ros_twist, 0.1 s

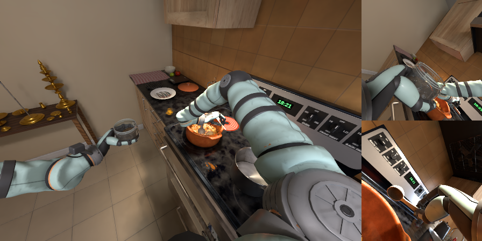R 422 -498 149, -33 -63 -71, -27 -65 71, 0, tips 13 32 103, 17 41 104, 3 43 104. L 448 -72 259, -18 -98 -10, -98 18 2, 53, tips 13 -6 104, 17 -73 104, 5 -71 106. Base. Camera 88 -45 577, 67 -41 -62, -51 -86 2

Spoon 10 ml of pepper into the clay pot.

right_twist: {linear: {x: -0.002, y: -0.022, z: 0.079}, angular: {x: 0.08, y: -0.03, z: 0.00}}
right_gripper: {position: 0.000}
right_thumb: {thumb_x: -0.011, thumb_y: -0.055, thumb_z: 0.032}
right_index: {index_x: -0.002, index_y: 0.046, index_z: 0.039}
right_middle: {middle_x: -0.005, middle_y: 0.024, middle_z: 0.003}
left_twist: {linear: {x: 0.010, y: -0.002, z: -0.010}, angular: {x: 0.08, y: -0.03, z: 0.09}}
left_gripper: {position: 0.038}
left_thumb: {thumb_x: -0.010, thumb_y: 0.071, thumb_z: 0.030}
left_index: {index_x: 0.003, index_y: -0.052, index_z: 0.011}
left_middle: {middle_x: -0.007, middle_y: -0.032, middle_z: 0.011}
cmd_vel: {linear: {x: 0.000, y: 0.000}, angular: {z: 0.00}}
